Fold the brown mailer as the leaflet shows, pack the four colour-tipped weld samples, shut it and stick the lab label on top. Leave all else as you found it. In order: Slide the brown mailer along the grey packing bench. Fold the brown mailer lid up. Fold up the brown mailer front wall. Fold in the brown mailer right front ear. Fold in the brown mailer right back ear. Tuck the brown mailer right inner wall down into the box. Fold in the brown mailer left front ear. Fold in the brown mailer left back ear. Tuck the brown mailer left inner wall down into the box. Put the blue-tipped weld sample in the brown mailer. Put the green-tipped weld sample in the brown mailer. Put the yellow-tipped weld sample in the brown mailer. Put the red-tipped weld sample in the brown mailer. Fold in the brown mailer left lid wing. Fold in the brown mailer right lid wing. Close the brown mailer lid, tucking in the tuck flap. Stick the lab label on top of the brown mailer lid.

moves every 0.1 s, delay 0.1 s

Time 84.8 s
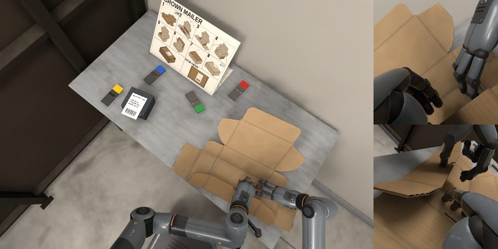C572 R598756247504600500412503547096t517463607i532630606m506629608r479631604e597713155 L562744255510598517453520414039t514485624i526430624m506430624r487460567e460728229

L502531511t505484498
Rm500501502 L501533511t507482498
R503505506499500501500 L503504506499500500500i500499500m500498500
Lt508481498
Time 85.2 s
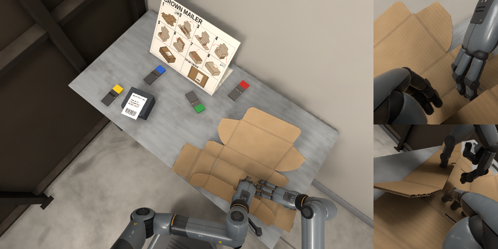C572 R598757247502600501412502548096t517463607i532630606m506632609r479631604e597714155 L562744255508599513453515413034t516479624i526429624m506430624r487460567e461728229

Rm500498501 Lt506486498
Rm500497501
R500502497 L500503499t504493499
Lt502496499
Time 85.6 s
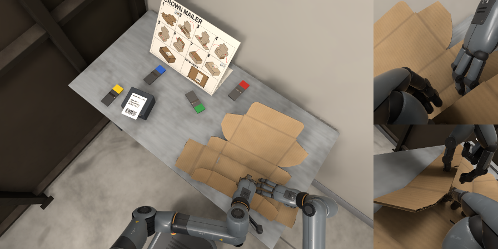C572 R598757248502600501412502548096t517463607i532630606m506632608r479631604e597714155 L563744257510598515453518413025t520470622i526429624m506428624r487460567e461728229

Rm500497500 L502504501501500500500t501499500
R502504500 L499501500502500500500t500501500
R501505499 L496497498504500500500t500503501
R501505499m500496502 L491496496502500501500t499504501
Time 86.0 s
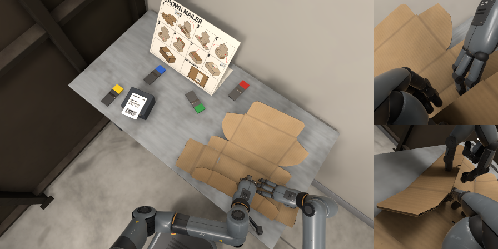C572 R599757248502600500412502548096t517463607i532630606m506633606r479631604e597713155 L563743256510598518453520414026t520471623i526429624m506428624r487460567e460728229

R500506500m500495503 L486498494498500502500t498505501
L484499493496500503500t498505501
Rm500494504 L484500492496500503500t498504500
L485502493497500502500t498503500
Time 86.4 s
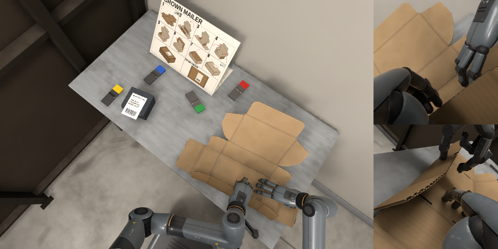C572 R599757248502600501412501548096t517463607i532630606m506632606r479631604e597714155 L557742253507599514452515414033t518477624i526429624m506428624r487460567e456730227

L486504493497500502500e488501498
Rm500494504 L488504494
L490504494498500501500
Rm500494505 L493505494498499501500
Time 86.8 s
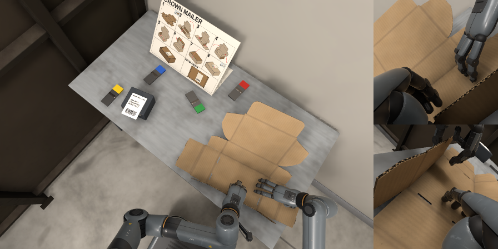C572 R598757248501600501412501548096t517463607i532630606m506632606r479631604e596713155 L551744250505599510452512413034t517479624i526429624m506428624r487460567e452730226

L496504494498498501500t500499500
Rm500494505 L498503497498499501500
hold
hold
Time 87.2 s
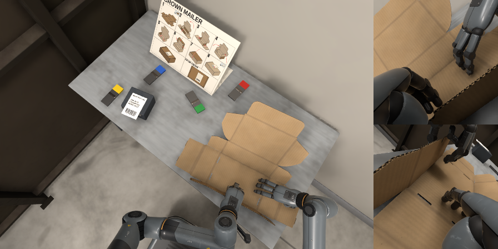C572 R598757248501600501412500548096t517463607i532630606m506632607r479631604e596713155 L549745248504600508453509412033t517478624i526429624m506428624r487460567e451731225

hold
Rm500494504
hold
L501501501
hold
Rm500493504
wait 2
R502501499 L505498500500499500500
R502496500497501496500 L509496498
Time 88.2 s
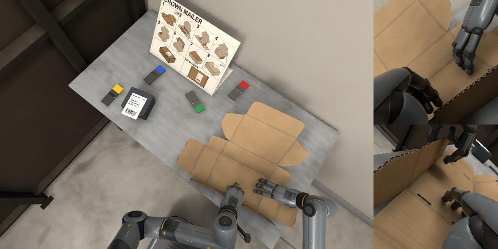C572 R598757248501600501412500548096t517463607i532630606m506631607r479631604e596713155 L550745248504600508453509412033t517478624i526429624m506428624r487460567e452731225

R505493504496502494500 L510495496501499499500
R507494509495503493500m500496502 L508494494503499498500
R506499511496503495500m500499501 L507494494503500498500
R505505510m500501500 L506496495502500499500
